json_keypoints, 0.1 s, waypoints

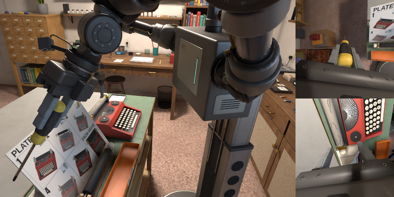R 512 -292 1021, 0 0 -100, -94 35 0, 70. L 564 320 1246, 56 15 -82, -48 -74 -47, 29. Base. Camera 437 704 1472, -19 -88 -44, -98 20 2
{"right": {"points": [512.4, -292.6, 1141.2, 553.9, -307.9, 1021.0, 469.8, -276.7, 1021.5]}, "left": {"points": [497.4, 302.2, 1343.6, 552.7, 302.2, 1234.3, 576.2, 338.4, 1257.1]}, "base": [0.0, 0.0, 0.000]}

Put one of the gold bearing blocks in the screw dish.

{"right": {"points": [524.6, -271.4, 1130.0, 566.3, -285.8, 1009.7, 482.2, -254.8, 1010.2]}, "left": {"points": [497.8, 302.7, 1344.3, 559.5, 312.9, 1241.4, 569.1, 327.8, 1250.6]}}
